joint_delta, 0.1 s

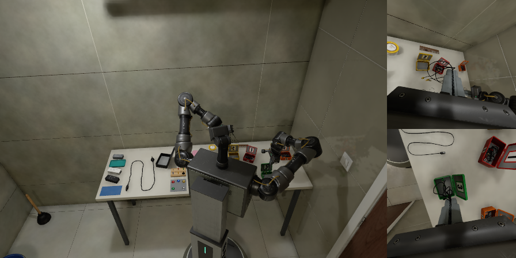R joints 109 28 -120 104 -58 5 -140, 556 -198 966, 14 10 -99, 81 56 17, 3. L joints 136 23 -109 140 -67 -27 49, 508 115 1198, 77 -24 -59, 11 -86 50, 2. Torso joints 751. Base. Camera -840 -342 2318, 68 39 -61, 47 -88 -4

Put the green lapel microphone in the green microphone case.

R476503479480527483476501 L499500499501500498501502 T501 B500500500
